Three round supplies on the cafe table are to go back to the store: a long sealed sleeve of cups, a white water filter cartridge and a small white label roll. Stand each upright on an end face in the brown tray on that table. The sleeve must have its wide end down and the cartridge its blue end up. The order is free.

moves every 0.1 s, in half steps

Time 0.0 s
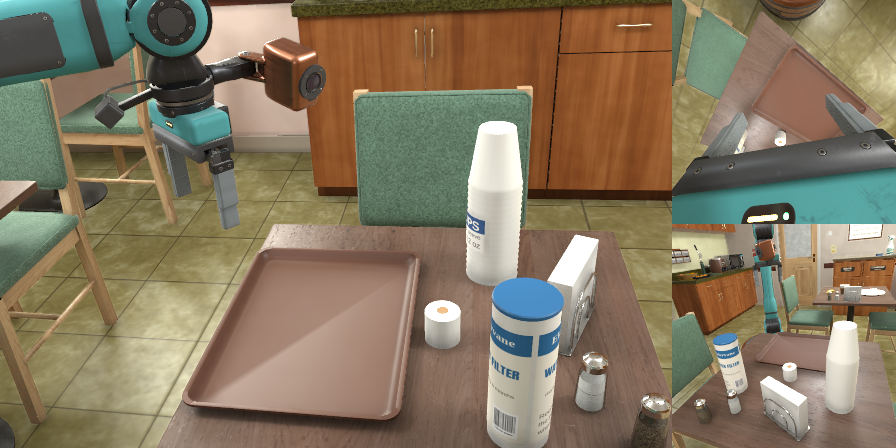C529 R452595430500600500437500578110

R498498500
R511500496
R535504492
R569510486
R596514481
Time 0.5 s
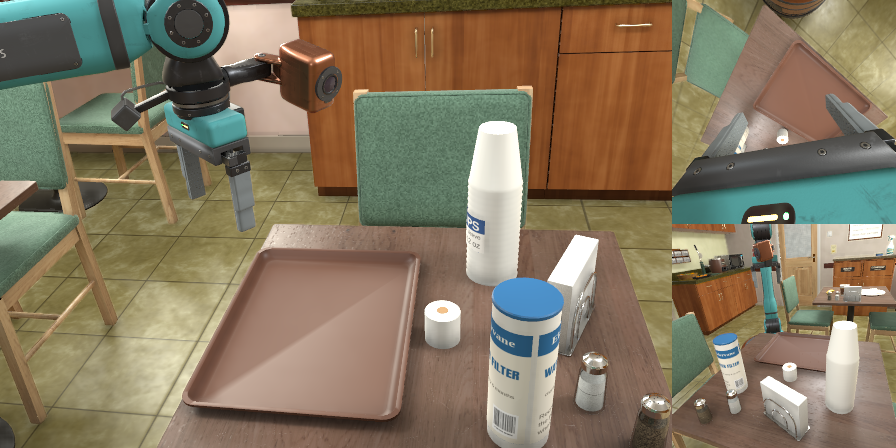C529 R459596429500600500437500578110

R617520475
R627520471
R633522470
R633522470
R635522472
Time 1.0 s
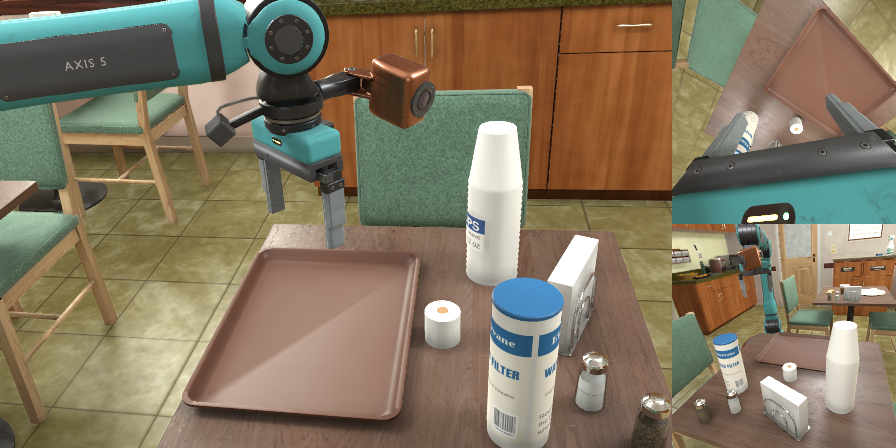C529 R485601424499600500437499578110

R635522472
R635524472
R635524472
R633524472
R633526472
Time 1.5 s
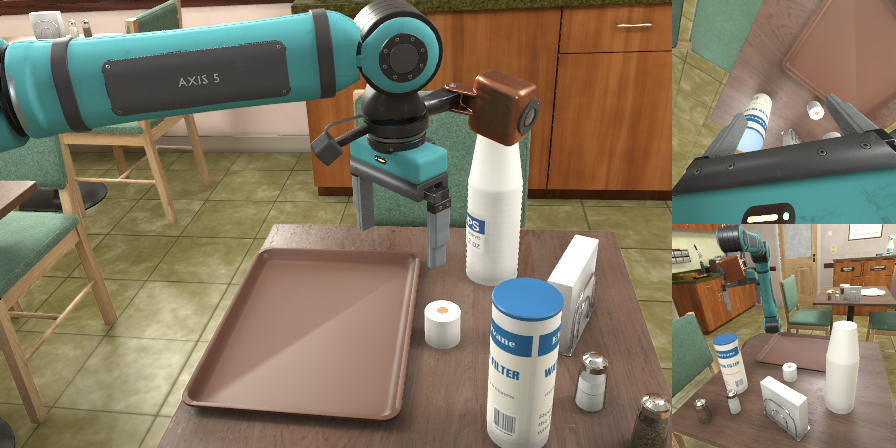C529 R513606418499600500437499578110

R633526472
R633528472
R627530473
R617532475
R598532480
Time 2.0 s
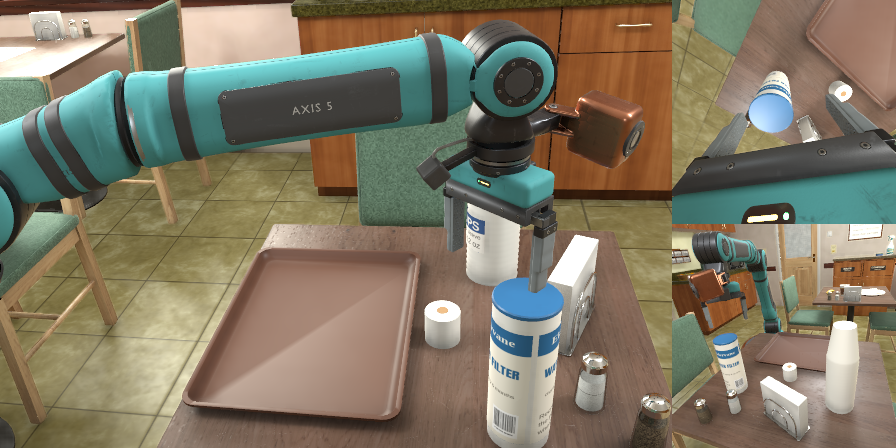C529 R537612413499600500437499578110

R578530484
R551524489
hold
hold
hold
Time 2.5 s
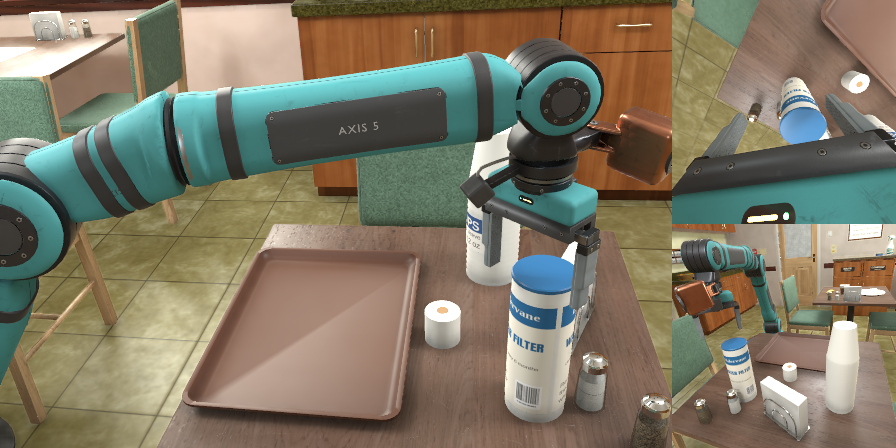C529 R548616411500600500437500578110

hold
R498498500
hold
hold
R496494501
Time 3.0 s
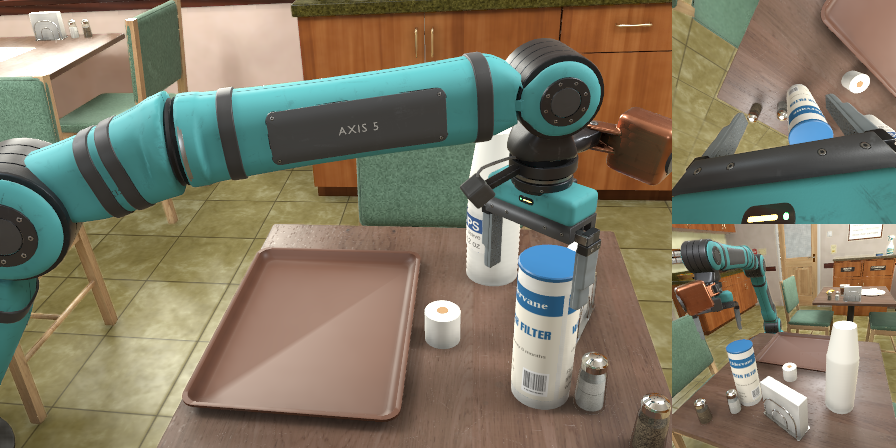C529 R548617411500600500437500578110

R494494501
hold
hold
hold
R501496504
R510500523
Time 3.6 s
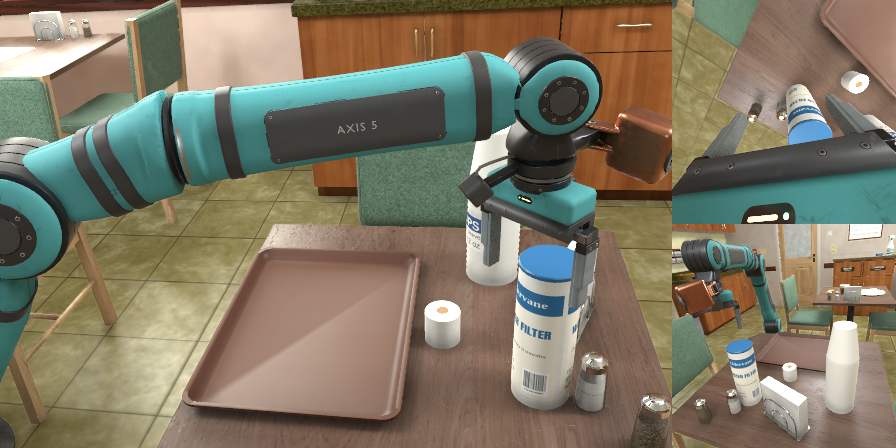C529 R548616411500600500437500578110

R525504546
R542512574
R555522590
R550544586
R541566570
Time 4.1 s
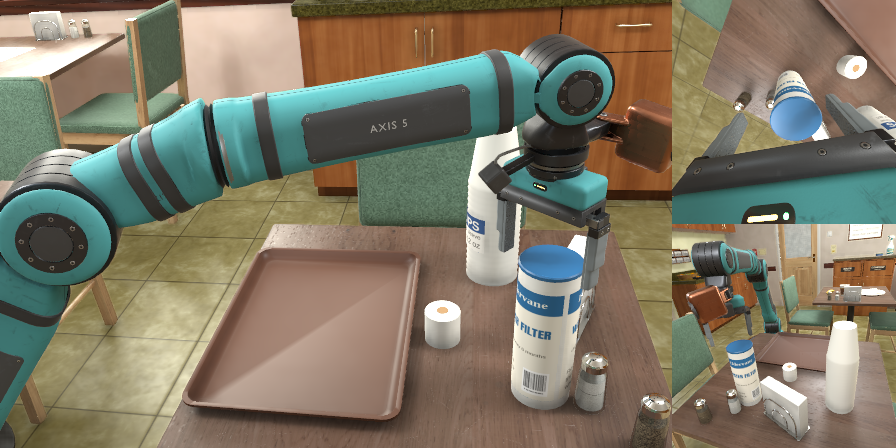C529 R556620425500600500437500578110

R522578543
R510576521
R501566506
R498550502
R496530501
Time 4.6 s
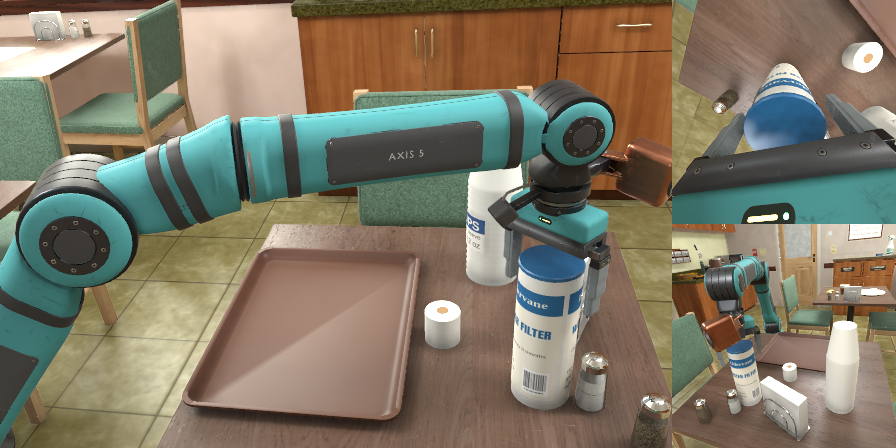C529 R560635430500600500437500578110

hold
hold
R498496500500500498465
R498496500
hold
